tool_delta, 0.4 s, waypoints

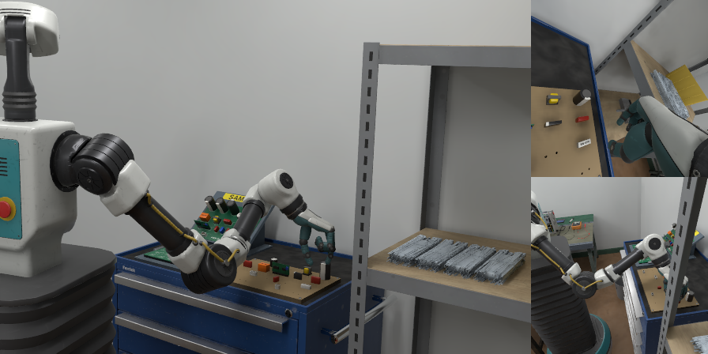R 151 508 1643, 7 98 -16, 98 -4 21, 18, tips 15 23 124, 15 70 126, 6 43 74, -10 40 66, -21 39 60. Base. Camera 590, 0 18 98, 100 -3 0

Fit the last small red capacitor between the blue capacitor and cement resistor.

R504495492497496485492t500505500i500492498m500500499r500500499l500500499 B500499500
